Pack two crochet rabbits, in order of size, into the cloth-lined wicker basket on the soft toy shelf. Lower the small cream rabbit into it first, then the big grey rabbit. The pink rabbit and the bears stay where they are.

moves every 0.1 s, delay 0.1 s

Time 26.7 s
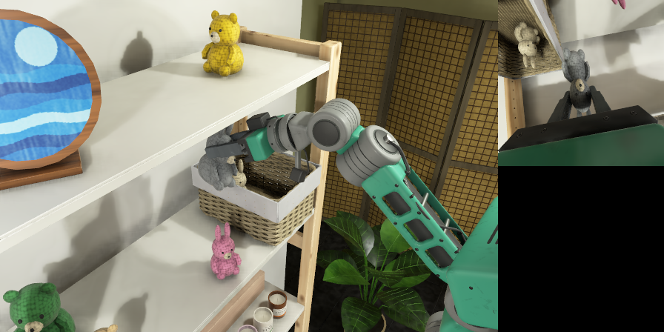C532 R486601436423540550446500416041e598634363

R510500511500504500500
hold
R501500501
hold
hold
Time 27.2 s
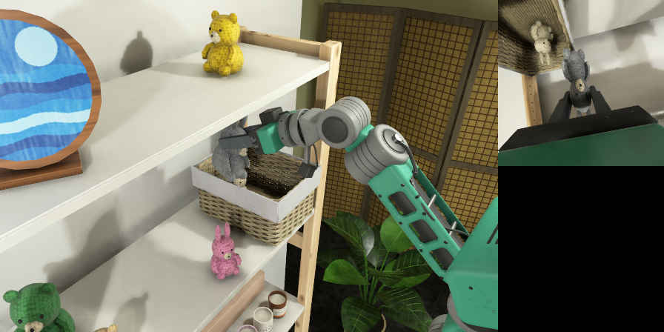C532 R489601440425540553442500419041e598634362

hold
R507501508500503500500
R514502517500506499500
R524507527498509497500
R529513531496510495500
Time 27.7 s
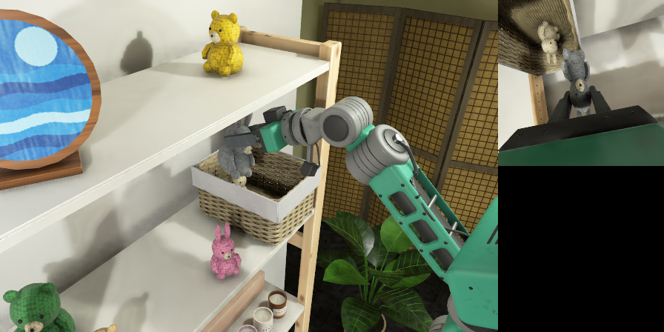C532 R494602446430541558436500423041e597634362

R529522528493510493500
R524530519491508491500
R519541512489506489500
R516550508489504488500
R512551505491503491500
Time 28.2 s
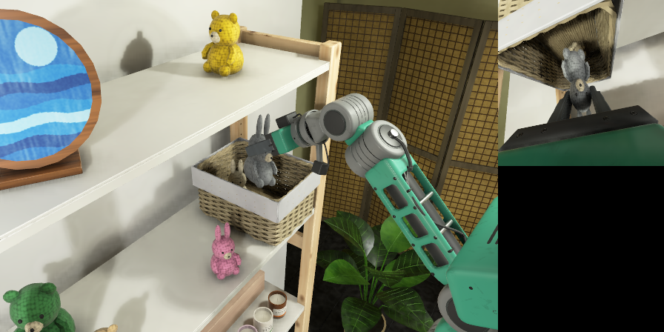C532 R506620455445560558427500431041e594634361

R508545502494502495500
R505535500497501497500
R502525500
R501518500499500499500
R500512499499500500540
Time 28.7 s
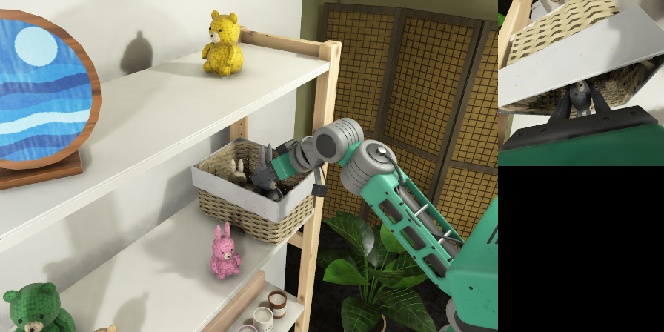C532 R508636455450566555426500433041e597636357

R500506499500500500540
R500502500500500500540
R501500500500500500540
R500500500500500500540
R500500500500500500540
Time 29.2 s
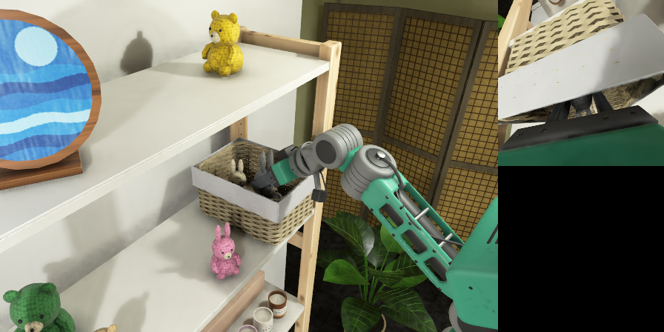C532 R508638455450566555426500433055e598636356

R500500500500500500540
R500500501500500500532
hold
R500500500
hold
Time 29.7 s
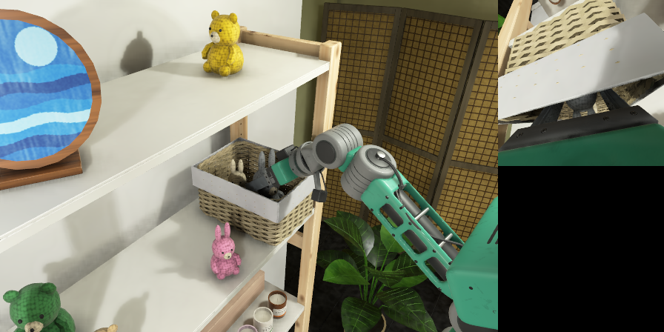C532 R508638455450566555426500433081e598636356

hold
hold
hold
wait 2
R504493496
R509485491
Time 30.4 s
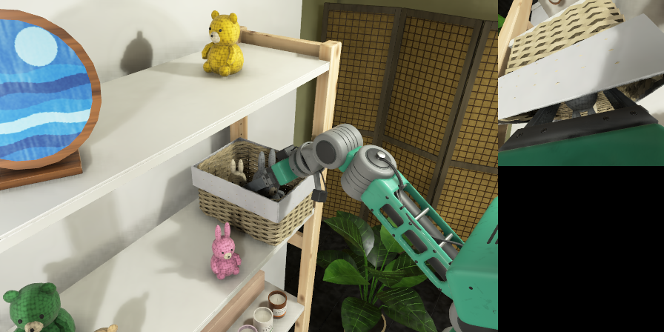C532 R508638455450566555426500433096e598636356

R515474486501500501500
R519467483502501501500
R520467483502501501500
R519469482502501502509
R520473478502500502500
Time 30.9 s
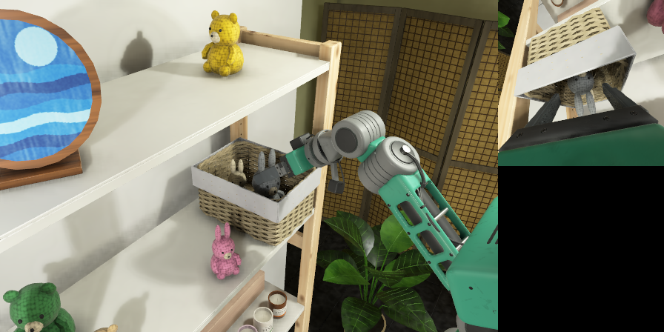C532 R516624447449564557426500433096e601637353

R521476474502500502514
R518480477
R512486484501499501500
R505493492501499501500
hold
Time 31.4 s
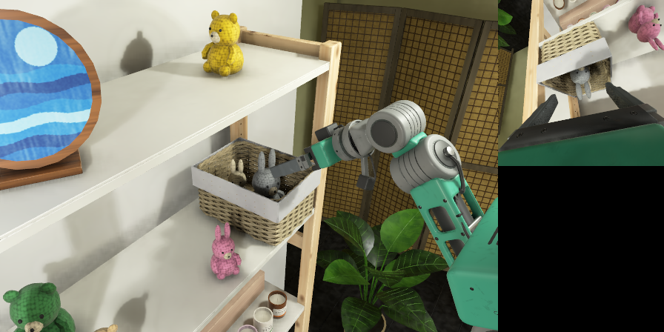C532 R525614437446560559426500433110e605639349

hold
hold
R500500501
hold
hold
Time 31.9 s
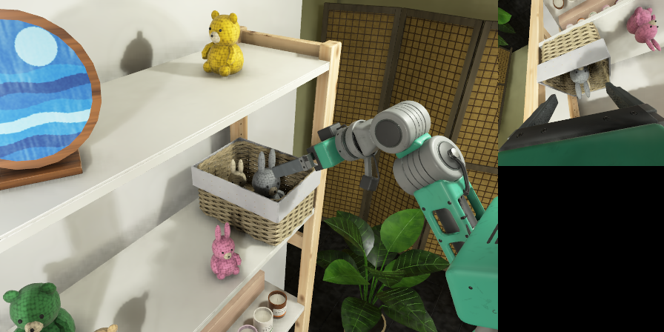C532 R525613437446560559426500433110e605639348

hold
hold
hold
hold
hold
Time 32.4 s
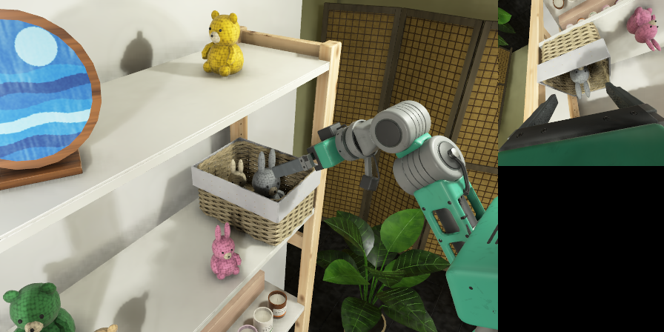C532 R525613437446560559426500433110e605639348

hold
hold
hold
hold
hold
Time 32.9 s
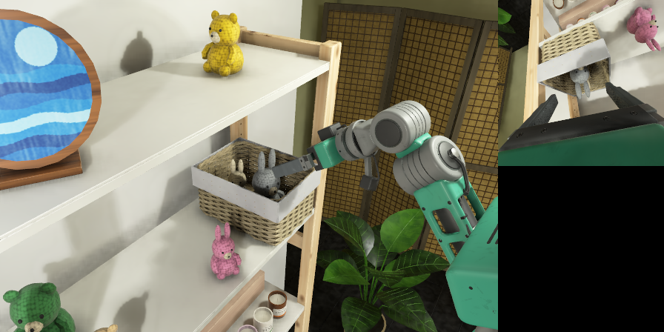C532 R525613437446560559426500433110e605639348

done
